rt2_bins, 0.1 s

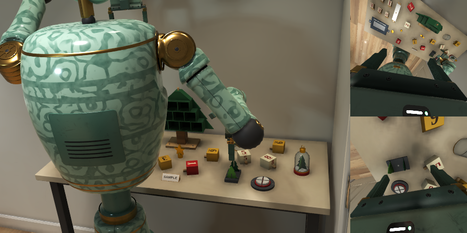R 266 -410 900, 1 0 -100, 97 -25 1, 110. L 410 -42 1358, 0 0 -100, 0 -100 0, 110. Base. Camera -1073 -317 1633, 91 8 -40, 5 -99 -8

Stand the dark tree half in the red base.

0 126 129 127 128 128 128 72 128 128 128 128 128 128 0 128 128 128
